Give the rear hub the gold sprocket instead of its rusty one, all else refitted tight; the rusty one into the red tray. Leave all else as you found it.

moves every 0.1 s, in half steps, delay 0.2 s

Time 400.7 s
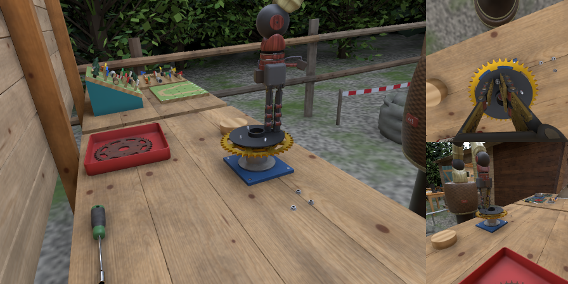C524 R539577443500600500507500400018e610430447

R502498501500492500500
R502498501500454500500
R503498499500410500500
R504498502500384500500
R504498502500378500500
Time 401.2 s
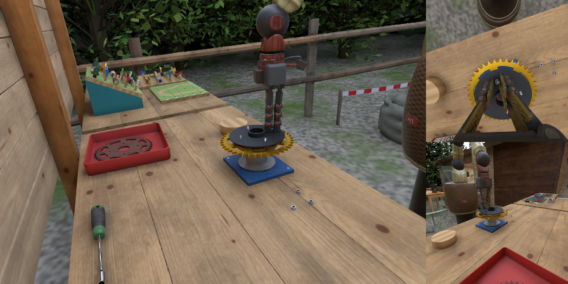C524 R539577443500600500527500404018e610430447

R503496504500378500500
R502496501500378500500
R502496501502380501500
R502496501502380501500
R504496502502378501500
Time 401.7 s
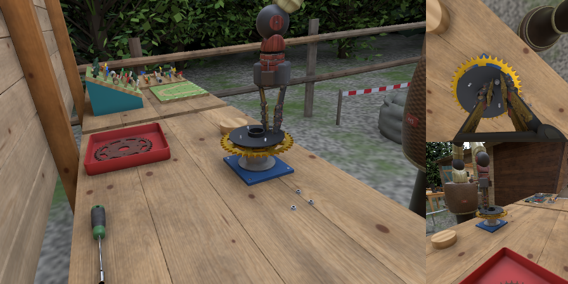C524 R539577443500600499597500475019e610430448

R504496502500378500500
R502496501500378500500
R501496503500380500488
R501498503502380501500
R504498502502386501481
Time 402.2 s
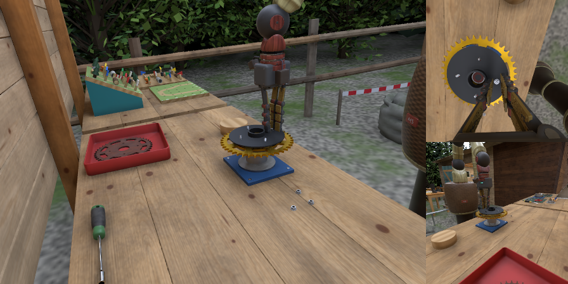C524 R539577443500600500570500571019e610430448

R504496502500424500500
R504496502500468500500
hold
hold
Re495518502
